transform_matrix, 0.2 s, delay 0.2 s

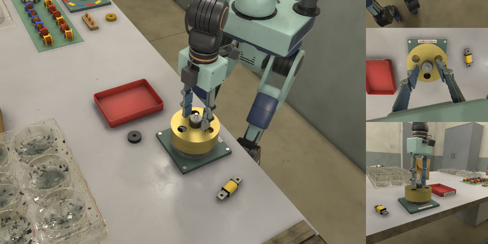R 509 111 110, 0 -1 -100, 14 99 -1, 51. Base. Camera 1084 452 755, -59 -39 -71, -59 80 5
matrix: -0.990 0.139 -0.004 0.509 0.139 0.990 -0.007 0.111 0.003 -0.007 -1.000 0.110; gripper: 0.051
base: 0.000 0.000 0.000

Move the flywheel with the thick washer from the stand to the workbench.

matrix: -0.991 0.136 -0.001 0.509 0.136 0.991 -0.008 0.111 0.000 -0.008 -1.000 0.107; gripper: 0.021
